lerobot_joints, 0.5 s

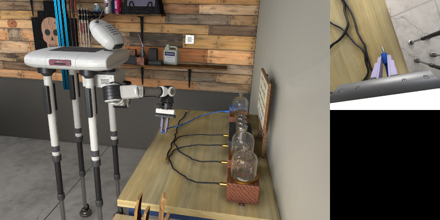R joints 83 111 -81 138 -80 98 152, 541 -135 53, -3 -36 -93, -99 12 -1, 14. Torso joints 544. Base. Camera 882 -1732 728, -19 93 -32, 98 21 1
{"j1.pos": 83.0, "j2.pos": 111.2, "j3.pos": -81.1, "j4.pos": 137.9, "j5.pos": -79.7, "j6.pos": 98.4, "j7.pos": 151.9, "grip.pos": 13, "t1.pos": 544.3, "forward.pos": 0.0, "left.pos": 0.0, "turn_left.pos": 0.0}

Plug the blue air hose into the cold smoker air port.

{"j1.pos": 76.4, "j2.pos": 111.1, "j3.pos": -79.0, "j4.pos": 132.0, "j5.pos": -83.7, "j6.pos": 97.4, "j7.pos": 131.8, "grip.pos": 0, "t1.pos": 544.4, "forward.pos": 0.0, "left.pos": -0.2, "turn_left.pos": 0.0}
